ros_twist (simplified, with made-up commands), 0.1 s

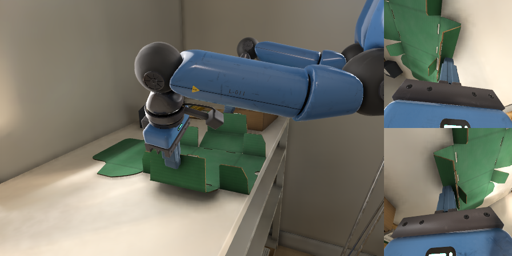R 520 -85 99, 17 39 -90, -1 92 40, 0. L 515 289 98, 18 -38 -91, -1 92 -39, 0. Base. Camera 250 724 342, 42 -85 -32, -90 -44 -3

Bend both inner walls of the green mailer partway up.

right_twist: {linear: {x: -0.009, y: 0.192, z: 0.057}, angular: {x: 0.01, y: -0.08, z: -0.01}}
right_gripper: {position: 0.000}
left_twist: {linear: {x: 0.000, y: -0.204, z: 0.058}, angular: {x: 0.00, y: 0.00, z: 0.00}}
left_gripper: {position: 0.000}
cmd_vel: {linear: {x: 0.000, y: 0.000}, angular: {z: 0.00}}
